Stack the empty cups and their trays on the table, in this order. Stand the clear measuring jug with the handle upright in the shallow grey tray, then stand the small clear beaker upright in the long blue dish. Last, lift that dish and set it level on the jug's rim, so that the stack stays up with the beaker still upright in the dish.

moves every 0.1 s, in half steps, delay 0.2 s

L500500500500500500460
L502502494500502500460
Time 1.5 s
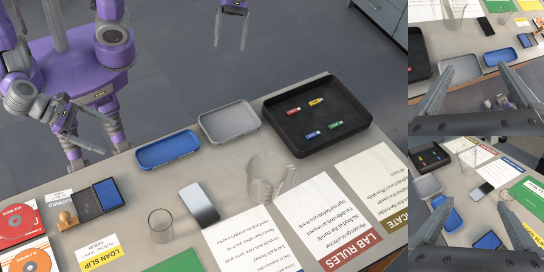C554 R442757435584553489480512403080e348682527 L526756523491567426407469483080e435683554

L503504486501504498460
L509508471500510496466
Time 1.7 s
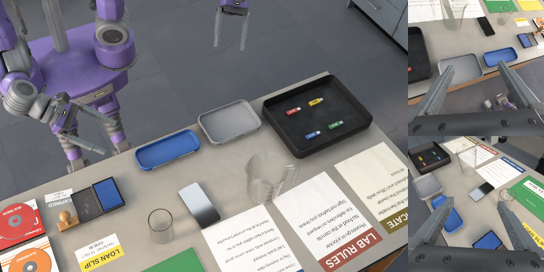C554 R442757435584553489480512403080e348682527 L526756523491567426406469483073e435683554

L514512454498516493500
L518516436500524489500
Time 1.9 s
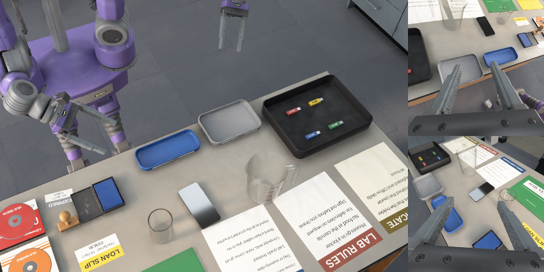C554 R442757435584553489480512403080e348682527 L527757521490567426406470485045e435683554

L522520421501530487500
L527522409499532487500
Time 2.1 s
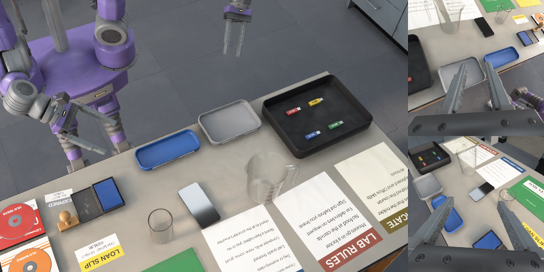C554 R442757435584553489480512403080e348682527 L528758515487567427404473492032e438684554

L528524406497532486500
L528526406497534486500
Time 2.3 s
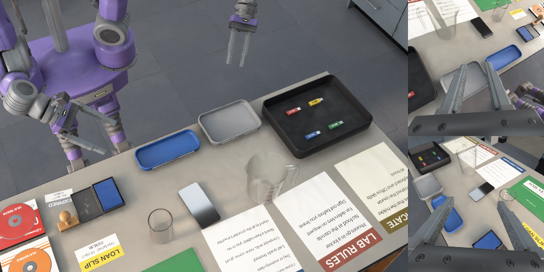C554 R442757435584553489480512403080e348682527 L531761506481568429403477504032e443685554

L529526408497534486500
L530524406495534485500
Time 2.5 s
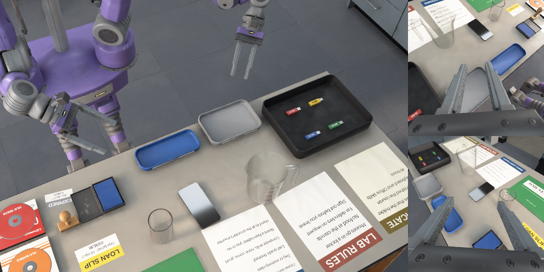C554 R442757435584553489480512403080e348682527 L534763496476568431403482517032e450687552

L528524406495534485500
L527524408494534487500
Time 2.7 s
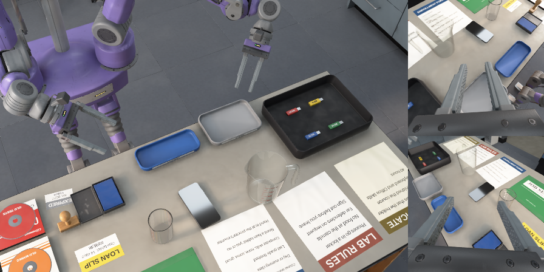C554 R442757435584553489480512403080e348682527 L537766485470569434405488530032e458690549

L527524408494534487500
L529524408494532487500
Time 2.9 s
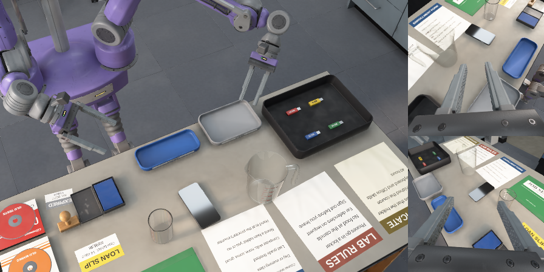C554 R442757435584553489480512403080e348682527 L540769475465569437410493542032e465694545

L528524412494530487500
L523520423494528489500
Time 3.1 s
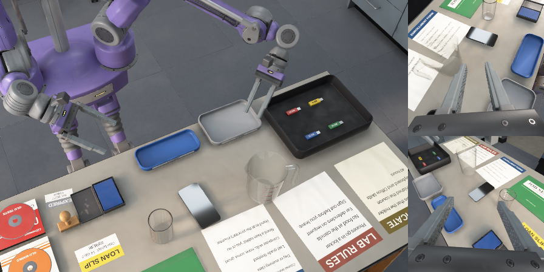C554 R442757435584553489480512403080e348682527 L543771465461570440416498554032e472699540

L518516438495522492500
L512512458496516494500
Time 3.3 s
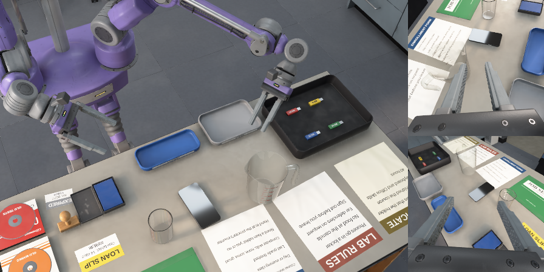C554 R442757435584553489480512403080e348682527 L545774456457570443422503563032e479706535

L508506475497510497500
L504502489
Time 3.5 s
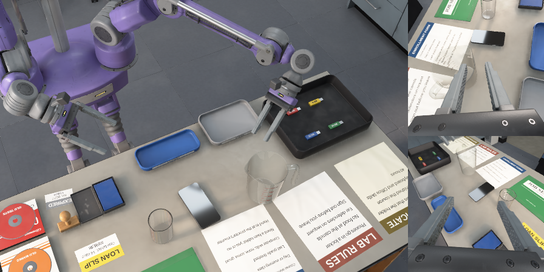C554 R442757435584553489480512403080e348682527 L547776449454571446428506569032e483713531

L501502496
hold
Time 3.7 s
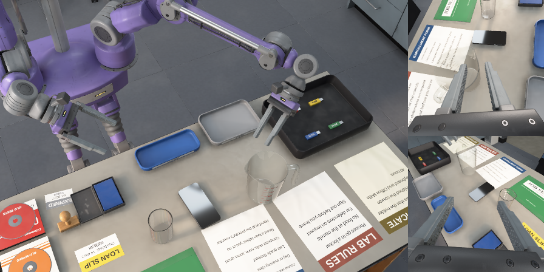C554 R442757435584553489480512403080e348682527 L548776447453571447430507571032e485717529

hold
L500500500
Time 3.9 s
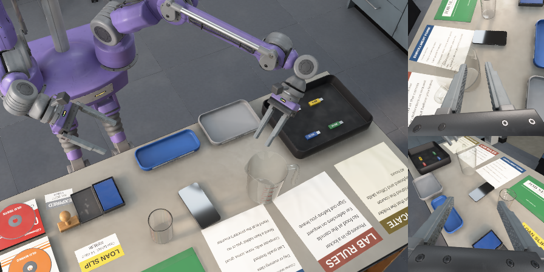C554 R442757435584553489480512403080e348682527 L548776447453570447430508571032e486717528

L496506494
L492516488
L484528481500502500500
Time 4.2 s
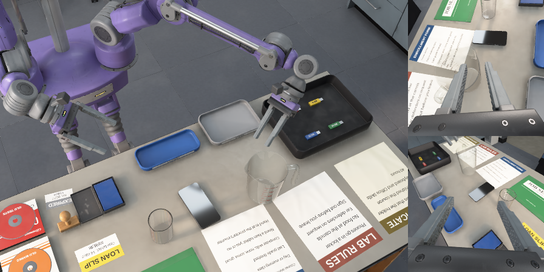C554 R442757435584553489480512403080e348682527 L548776447453570446430508571032e486717528

L480538475
L480544475
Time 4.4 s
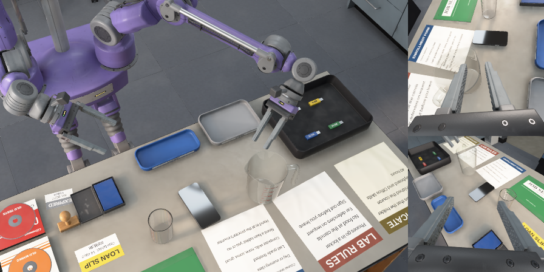C554 R442757435584553489480512403080e348682527 L547779445453570446430508571032e485717528

L483546478
L490544487
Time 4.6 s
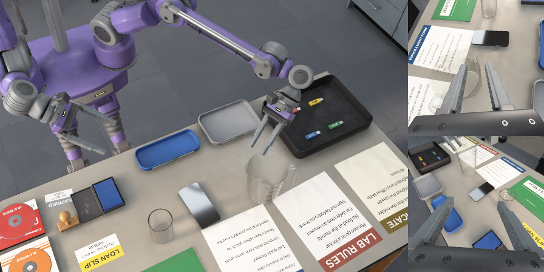C554 R442757435584553489480512403080e348682527 L544783442453570447430508571032e485718527

L496540494
L499538497
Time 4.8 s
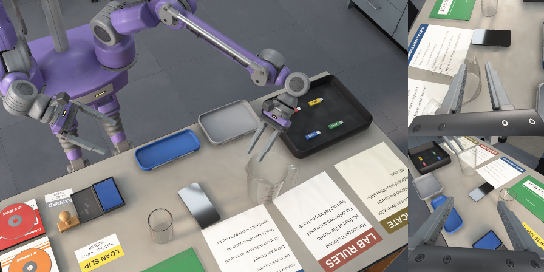C554 R442757435584553489480512403080e348682527 L542788440453570447431508572032e485719525

L498536499
L500526500
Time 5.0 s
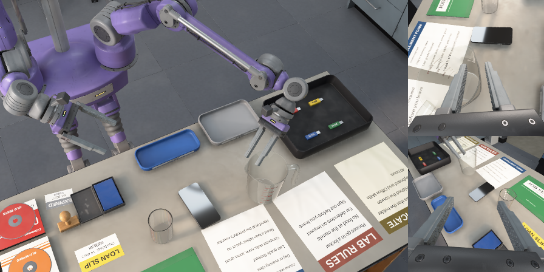C554 R442757435584553489480512403080e348682527 L542792440453570447430508571032e485720524

L500514500
L500506500
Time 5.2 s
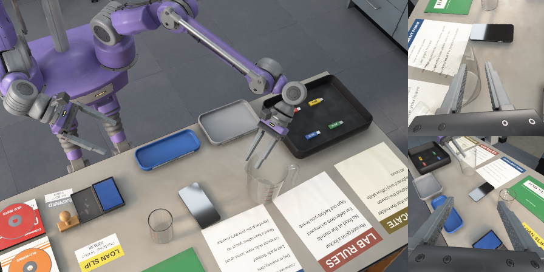C554 R442757435584553489480512403080e348682527 L542796440453570447430508571032e486721524

hold
L500500500500500500468
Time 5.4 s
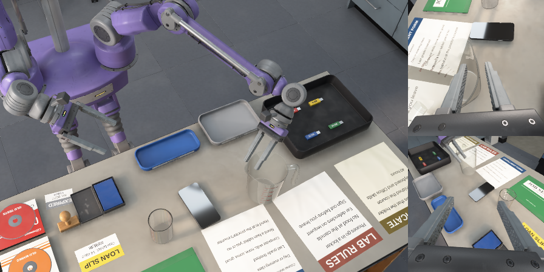C554 R442757435584553489480512403080e348682527 L542797440453570447430508571032e487722524

hold
hold
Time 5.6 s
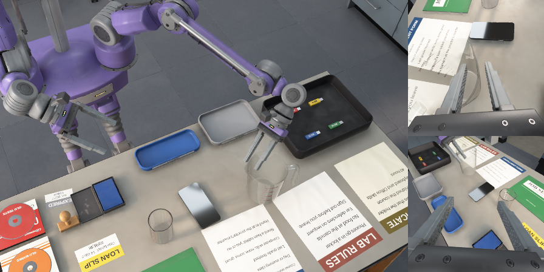C554 R442757435584553489480512403080e348682527 L542797440453570447430508571032e487722524

hold
hold
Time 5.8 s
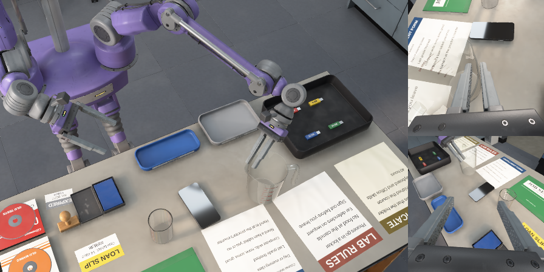C554 R442757435584553489480512403080e348682527 L542797440453570447430508571009e487722524

hold
hold
hold
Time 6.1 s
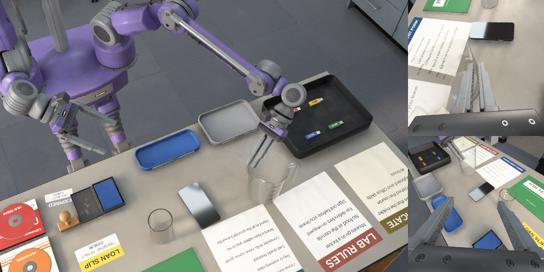C554 R442757435584553489480512403080e348682527 L542797440453570447430507571007e487722524

L500486500
L499472502
L496454511501496498500
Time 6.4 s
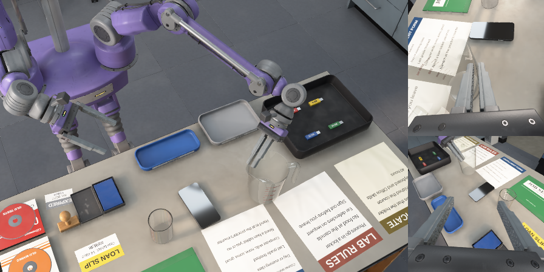C554 R442757435584553489480512403080e348682527 L542797440453570447430507571007e487722524

L489444524499490497500
L477444547498482499500
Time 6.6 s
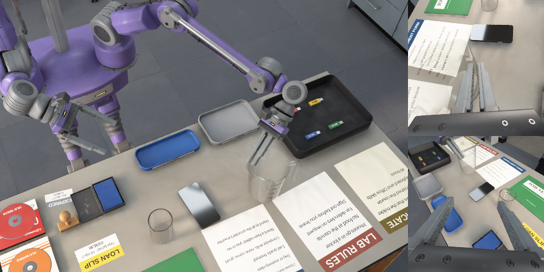C554 R442757435584553489480512403080e348682527 L542794440453571447430507571007e486721524

L467456569498474499500
L462472582500468500500
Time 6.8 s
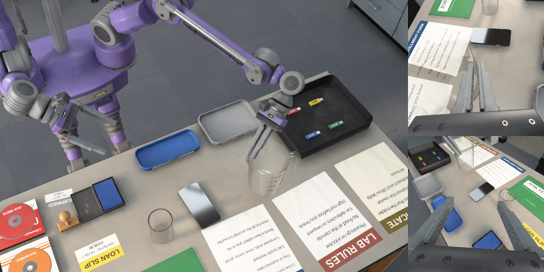C554 R442757435584553489480512403080e348682527 L540787444456571444427508568007e483715526

L460486585500466500500
L460494585500466500500
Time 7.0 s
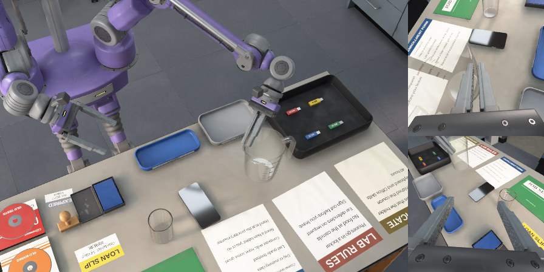C554 R442757435584553489480512403080e348682527 L537783452463570440420508559007e476705532

L460498585500466500500
L460498585500466500500
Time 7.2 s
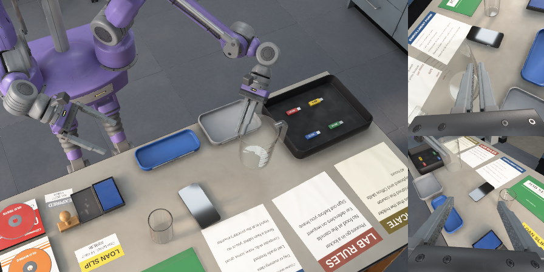C554 R442757435584553489480512403080e348682527 L532782461471570435413508548007e467697538

L462498588500466500500
L462500588500466500500
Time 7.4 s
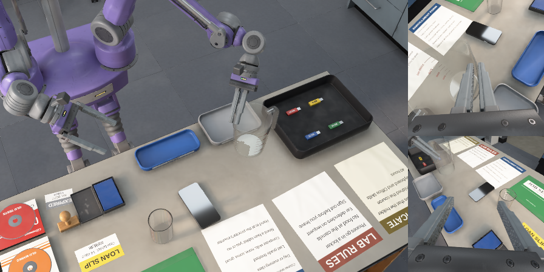C554 R442757435584553489480512403080e348682527 L528782471480570432407508536007e459691543

L463506584500468500500
L467512575502472501500
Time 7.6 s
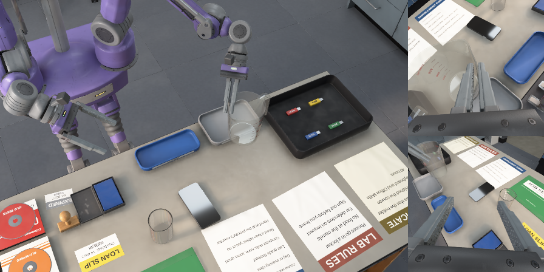C554 R442757435584553489480512403080e348682527 L524782480489570430403508523007e450687548

L472518562502476501500
L482524540500484500500
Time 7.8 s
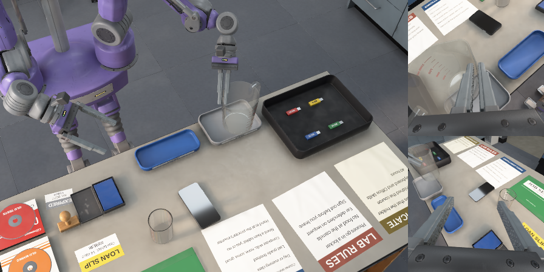C554 R442757435584553489480512403080e348682527 L520783489497570429401508511007e441685552

L491524522500492500500
L499514508
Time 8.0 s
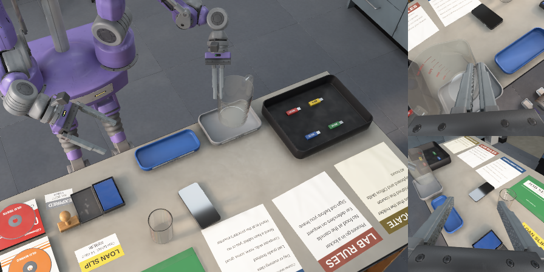C554 R442757435584553489480512403080e348682527 L517785496503570429400508503007e436683553

hold
L500500500501500498500
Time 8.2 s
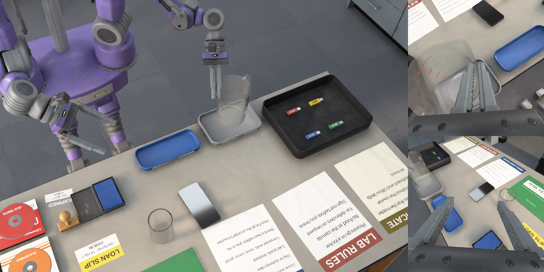C554 R442757435584553489480512403080e348682527 L517787497505570429400507501007e436683553

hold
hold
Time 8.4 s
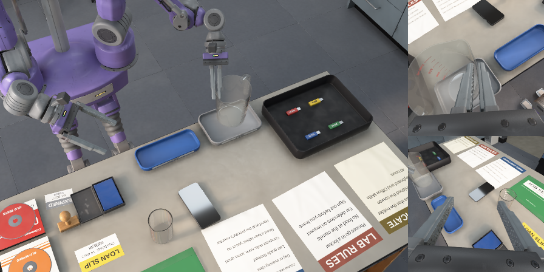C554 R442757435584553489480512403080e348682527 L517787497504570429400507501007e436684553

L500510500
L498524499500498500500
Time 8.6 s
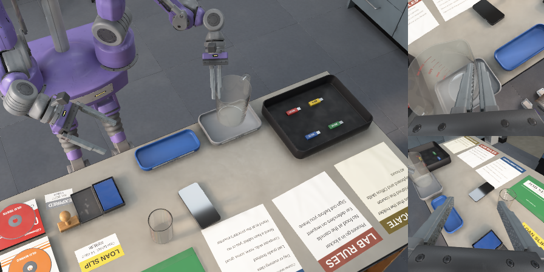C554 R442757435584553489480512403080e348682527 L517787497505570429400508501007e436684553

L499534497
L499536497
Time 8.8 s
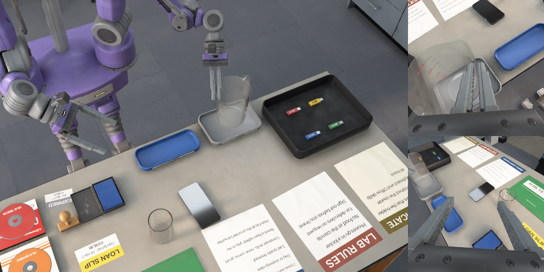C554 R442757435584553489480512403080e348682527 L517789497505570429400508501007e436684553

L500528500
L500518500
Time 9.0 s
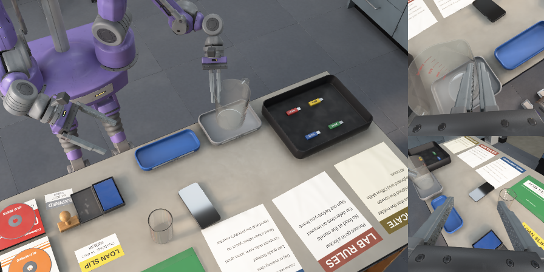C554 R442757435584553489480512403080e348682527 L517793497505570429400508500007e440684552

hold
hold
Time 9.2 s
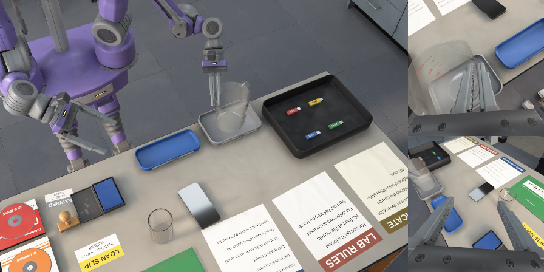C554 R442757435584553489480512403080e348682527 L517796497505570429400508500007e443685552

L500500500
hold
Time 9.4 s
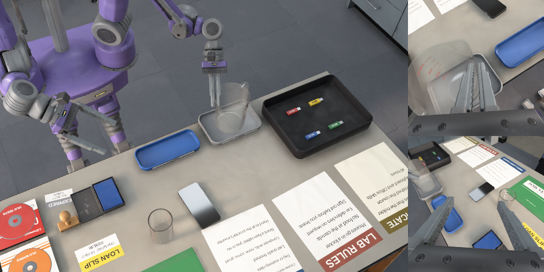C554 R442757435584553489480512403080e348682527 L517796497505570429400508500007e444685551

L500500500500500500525
hold
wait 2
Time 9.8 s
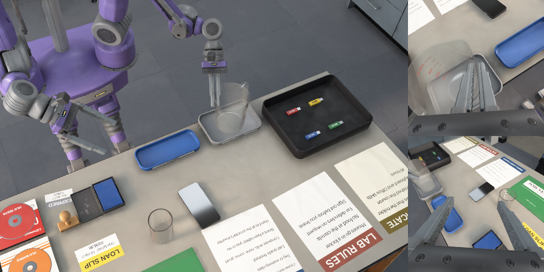C554 R442757435584553489480512403080e348682527 L517796497505570429400508500007e444685551

hold
hold
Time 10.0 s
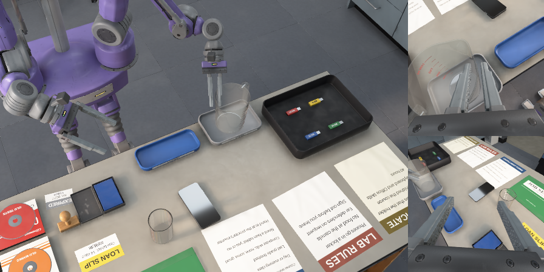C554 R442757435584553489480512403080e348682527 L517796497505570429400508500024e444685551

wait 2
R503506493499498502500 L500490500
R508514486499494502500 L500478500
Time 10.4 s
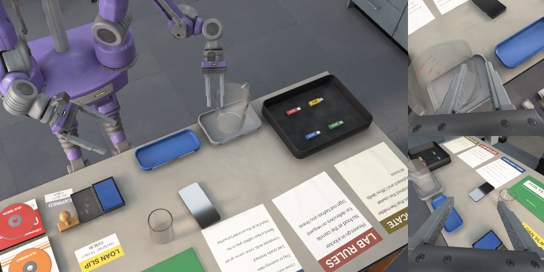C554 R442757435584553489480512403080e348682527 L517796497505570429400508500032e444685551

R515526473499490504500 L500462500
R520536459498486506500 L500450500
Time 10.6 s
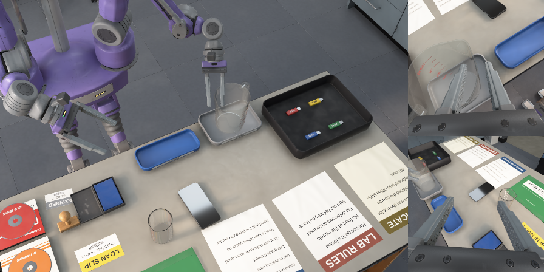C554 R442757435584553489480512403080e348682526 L517796497505570429400508500032e443685552

R528550444496480509500 L500440500
R532560435496476511500 L501440498500500500540
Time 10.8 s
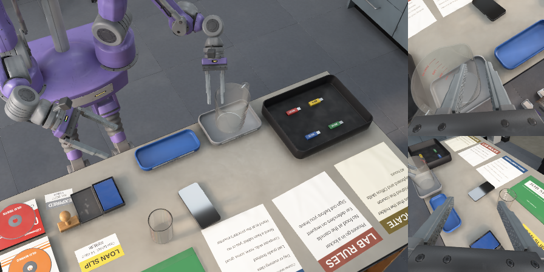C554 R444760432584554492483511402080e351682521 L517792497505570429400508500032e439684552

R536566430494474510500 L501452498500500500540
R537568426494472510500 L500466500498500499540
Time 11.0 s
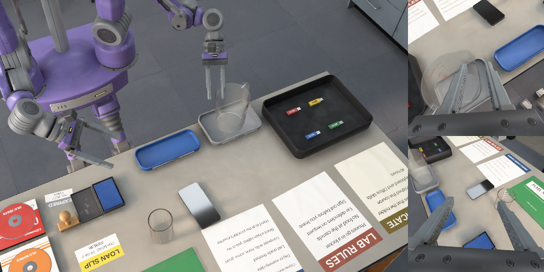C554 R446765426582557497490509401080e356684511 L517785497505571429400508500032e433683554

R537568426493472512500 L500482500498500499540
R534566428491474512500 L500496500500500500528
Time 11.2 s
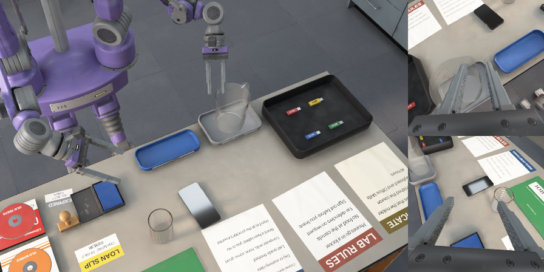C554 R450772419580560504500507400080e362687498 L517780497505571430400508500038e429683555

R534564429492474510500
R532560433493476508500
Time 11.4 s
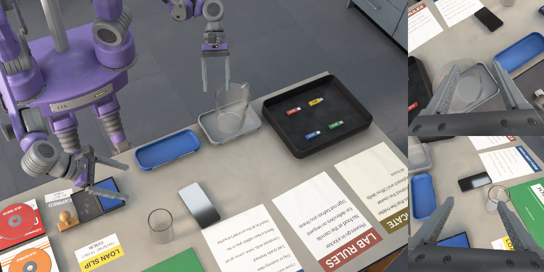C554 R454780411577563511510505401080e367694486 L517777497505570429400508500066e427683555

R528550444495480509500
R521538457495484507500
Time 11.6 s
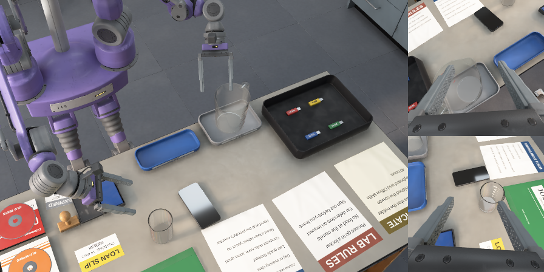C554 R458787403573566517520503402080e372701476 L517778497505571429400508500080e427683555

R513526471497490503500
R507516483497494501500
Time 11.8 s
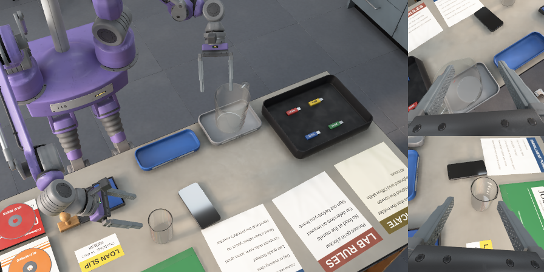C554 R461793396569569521528502404080e376709469 L517778497505571429400508500080e427683555

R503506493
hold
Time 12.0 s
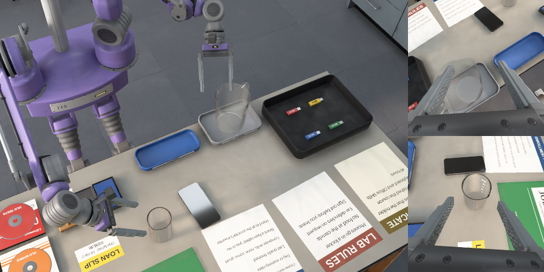C554 R462796393567570524532501405080e378714465 L517778497505571429400508500080e427683555

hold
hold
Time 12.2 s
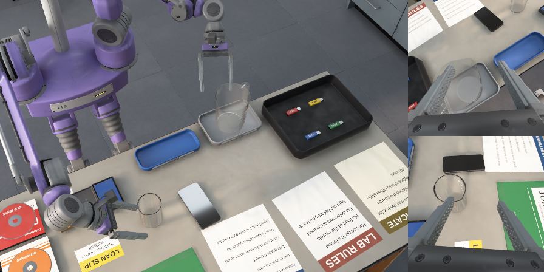C554 R463797392567571524534500406080e379715464 L517778497505571429400508500080e427683555

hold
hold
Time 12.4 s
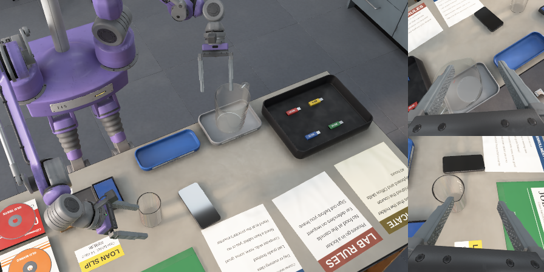C554 R463797392567571524534500406080e379715464 L517778497505571429400508500080e427683555

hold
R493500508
